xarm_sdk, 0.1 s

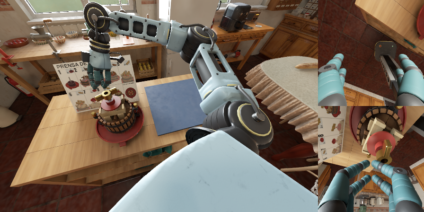R 516 -107 296, 2 44 -90, -100 5 0, 2, tips 19 -10 130, 19 9 129, -19 9 129, -19 -8 129. L 328 307 345, 0 0 -100, 0 -100 0, 112, tips 19 66 131, 19 -66 131, -19 -66 131, -19 66 131. Base. Head -44 52. Camera 107 -52 585, 44 -43 -79, -69 -72 0
right.set_servo_cartesian([516.4, -107.4, 296.3, 179.9, 25.9, -93.1])
right.set_gripper_position(16)
right.move_thumb(18.9, -9.6, 129.8)
right.move_index(18.6, 8.7, 129.3)
right.move_middle(-18.6, 9.2, 129.2)
right.move_ring(-18.6, -7.7, 129.1)
left.set_servo_cartesian([328.1, 307.2, 344.5, 179.9, 0.1, 0.0])
left.set_gripper_position(850)
left.move_thumb(18.6, 66.1, 131.0)
left.move_index(18.6, -66.2, 131.0)
left.move_middle(-18.6, -66.1, 131.0)
left.move_ring(-18.6, 66.1, 131.0)
base.move(0.0, 0.0, 0.0)
head.move(-44.0, 52.0)

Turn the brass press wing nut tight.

right.set_servo_cartesian([515.5, -119.9, 281.7, 179.8, 31.8, -93.6])
right.set_gripper_position(0)
right.move_thumb(18.9, -7.5, 129.5)
right.move_index(18.6, 6.0, 128.6)
right.move_middle(-18.6, 6.5, 128.7)
right.move_ring(-18.6, -5.1, 128.5)
left.set_servo_cartesian([328.3, 307.2, 344.4, 179.9, 0.1, 0.0])
base.move(0.0, -0.1, 0.0)
